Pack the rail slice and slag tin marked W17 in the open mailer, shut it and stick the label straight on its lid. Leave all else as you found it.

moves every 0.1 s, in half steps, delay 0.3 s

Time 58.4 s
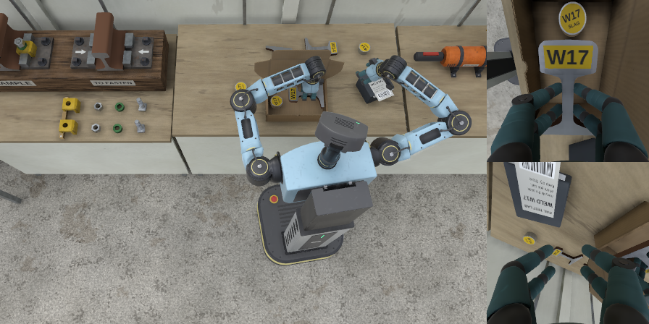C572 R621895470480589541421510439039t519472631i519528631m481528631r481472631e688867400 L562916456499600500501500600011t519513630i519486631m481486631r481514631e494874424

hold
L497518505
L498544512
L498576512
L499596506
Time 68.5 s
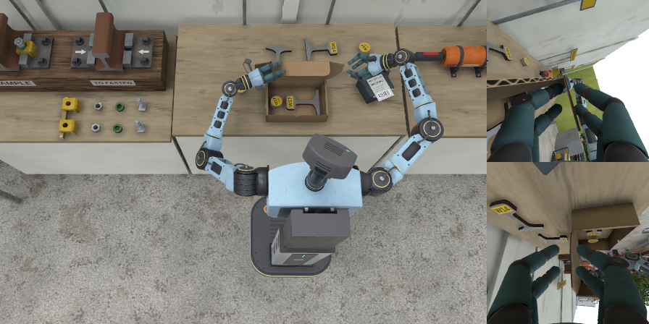C572 R609901477425564516481501402024t519480631i519520631m481520631r481480631e665872393 L532888469593486533499407462014t519516631i519486630m481484631r481516631e460922382

L499568511i500497501
L495560513504500500500t500499499i500495500m500496500r500499498
L477542501i500496500r500511503
L455524487t500496498m500497500r500514504
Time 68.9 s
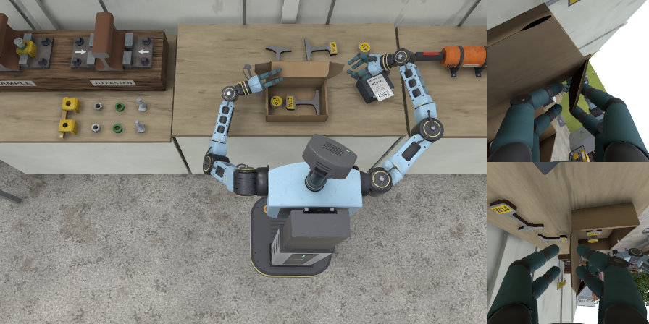C572 R609901477425564516481501402024t519480631i519520631m481520631r481480631e665872393 L531898469593481530499414448022t519522632i519484631m481484631r481506627e466927379

L436510475496498500500
L425504471487496500500t500495498
L428500473471494498500t500498499
L437498477455490499500t500501500
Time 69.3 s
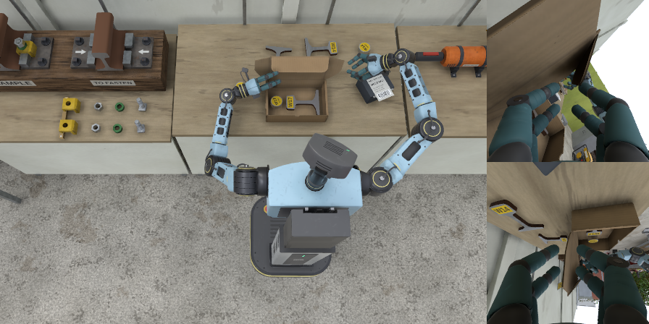C572 R609901477425564516481501402024t519480631i519520631m481520631r481480631e665872393 L526904468593481531500415448024t519520631i519480631m481480631r481517630e465928376

L445496484442486498500t500502501
L450496491436486497500r500501500
L452494497433486498500
L454494500433486498500
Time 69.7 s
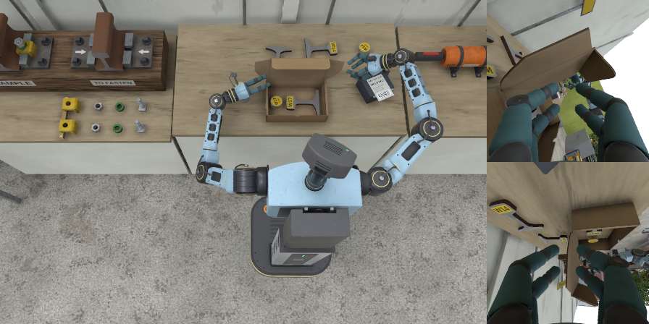C572 R609901477425564516481501402024t519480631i519520631m481520631r481480631e665872393 L515904465591488539501405467023t519519630i519480631m481480631r481519631e455925369

L458494502432488500500
L460494506432488500500
L464492508430490499500
L465492510430490499500
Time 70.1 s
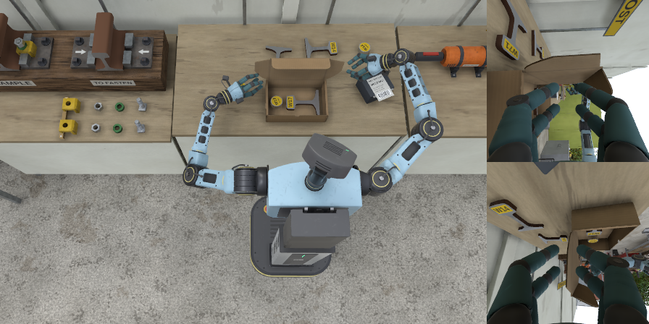C572 R609901477425564516481501402024t519480631i519520631m481520631r481480631e665872393 L507904465588504548501400506024t519520631i519480631m481480631r481520631e444915365

L467492511429490500500
L467492514431490501500
L471492516430490503500
L474492518430490503500
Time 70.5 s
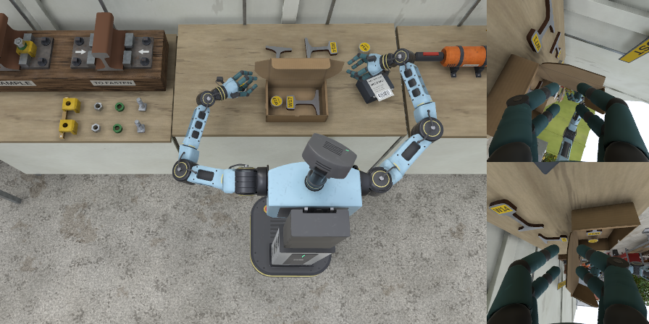C572 R609901477425564516481501402024t519480631i519520631m481520631r481480631e665872393 L502903467585522547499410544024t519520631i519480631m481480631r481520631e437903367

L480492521430490503500
L483492523430490503500
L488490523431488506500
L491490525431488506500
